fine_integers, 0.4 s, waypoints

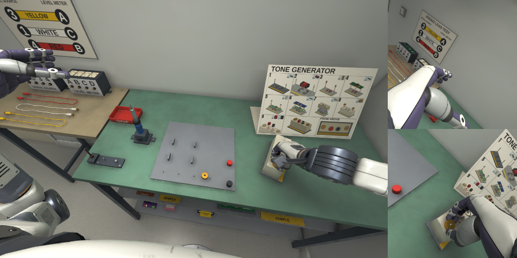R 446 -237 927, 1 0 -100, 99 13 1, 15, tips 11 32 124, 24 60 125, 6 63 125, -10 43 56, -22 41 51. L 442 401 1247, 76 -56 -33, -61 -79 -6, 96, tips 15 12 123, 21 -106 124, 4 -106 125, -13 -107 122, -28 -104 102. Base. Camera 125 13 1445, 64 10 -76, 15 -99 0
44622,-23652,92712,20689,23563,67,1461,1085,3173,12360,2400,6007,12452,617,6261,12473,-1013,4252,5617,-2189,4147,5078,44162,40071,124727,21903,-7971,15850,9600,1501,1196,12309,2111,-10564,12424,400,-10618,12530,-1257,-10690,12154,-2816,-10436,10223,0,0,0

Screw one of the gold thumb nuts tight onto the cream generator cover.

44694,-23891,92535,22564,21843,3,0,2571,6291,11058,2089,4638,11932,547,4808,11838,-1062,4209,5586,-2148,4147,5066,44257,40014,124710,21911,-7972,15839,9600,1500,1195,12309,2111,-10562,12425,400,-10616,12531,-1257,-10692,12153,-2816,-10435,10223,-1,2,1
